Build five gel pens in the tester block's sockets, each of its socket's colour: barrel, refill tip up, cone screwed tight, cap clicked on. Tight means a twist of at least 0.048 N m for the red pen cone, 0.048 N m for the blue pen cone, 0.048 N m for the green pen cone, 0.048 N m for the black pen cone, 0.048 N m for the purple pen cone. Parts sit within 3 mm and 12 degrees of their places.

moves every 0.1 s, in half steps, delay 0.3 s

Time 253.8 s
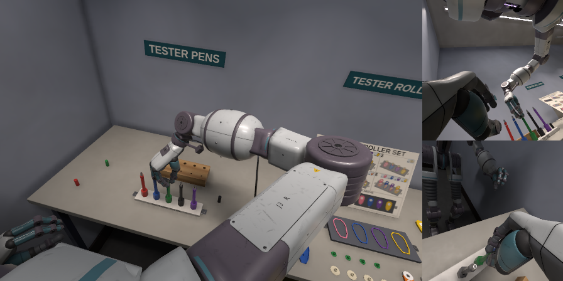C537 R474654385512599501402512482001t522547653i534568654m509569654e574570323 L396660331573526563480597483030t522467654i530417655m506416654e333647188

R500500498504566503500
R500500498502562502500
R500500500502560500500
R500500500502560500500
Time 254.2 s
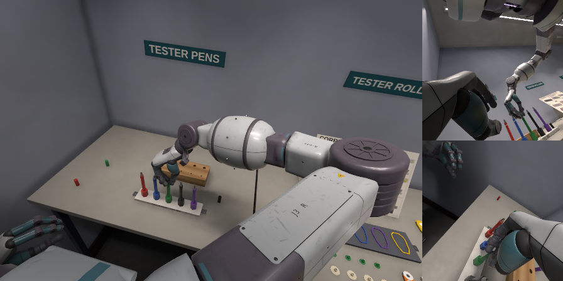C537 R474654385510599495408511537001t522547653i534568654m509569655e579563315 L396660331573526563480597483030t522467654i530417655m506416654e333647188

R500500500502562500500
R500500500502562500500
R498500500500566500500
R498500500500572500500
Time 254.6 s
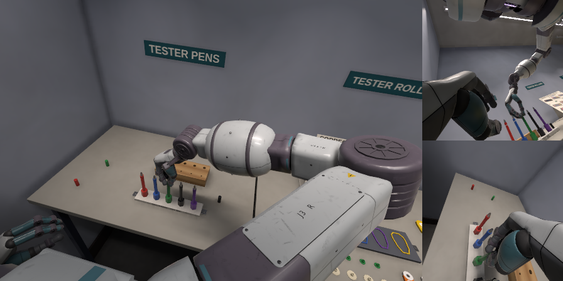C537 R474654384507599492434511575001t522547653i534568654m509569655e580561313 L396660331573526563480597483030t522467654i530417655m506416654e333647188

R498500500500576498500e483514531
R498500500500584498500
R496500501500592498500e456510562
R496500501500598498500e444506574
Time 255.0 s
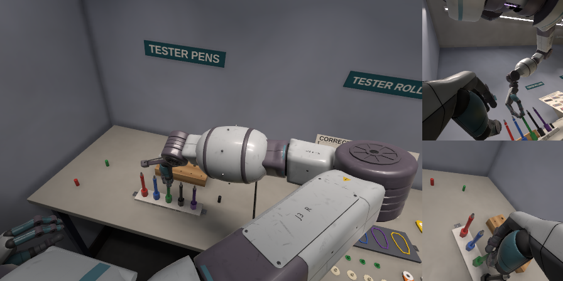C537 R473654384501599489481511598001t522547653i534568654m509569655e578565316 L396660331573526563480597483030t522467654i530417655m506416654e333647188

R498500502500606498500e432510582
R498502500498602498500
R498502500497582495500e444516562
R498502500497556495500t500508497i499495498m500495497
